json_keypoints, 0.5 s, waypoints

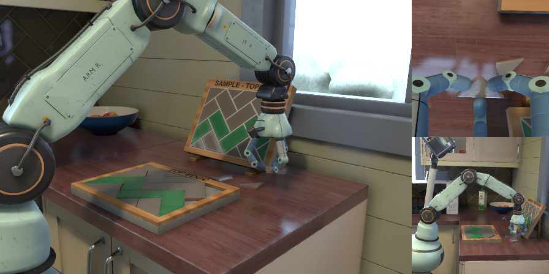R 543 -123 59, 1 0 -100, 47 88 0, 25, tips 0 -22 133, 17 9 133, -18 10 133. Base. Camera -265 -651 359, 71 66 -22, 68 -73 1
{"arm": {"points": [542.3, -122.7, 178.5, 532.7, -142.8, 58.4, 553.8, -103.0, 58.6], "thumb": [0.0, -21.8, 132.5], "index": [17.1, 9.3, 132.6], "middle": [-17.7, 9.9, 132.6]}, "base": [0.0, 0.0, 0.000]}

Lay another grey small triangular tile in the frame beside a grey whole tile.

{"arm": {"points": [471.0, -97.5, 178.0, 456.7, -103.5, 58.1, 485.2, -92.8, 58.0], "thumb": [0.0, -19.8, 130.9], "index": [13.2, 7.3, 130.5], "middle": [-12.7, 6.9, 129.5]}, "base": [0.0, 0.1, 0.000]}
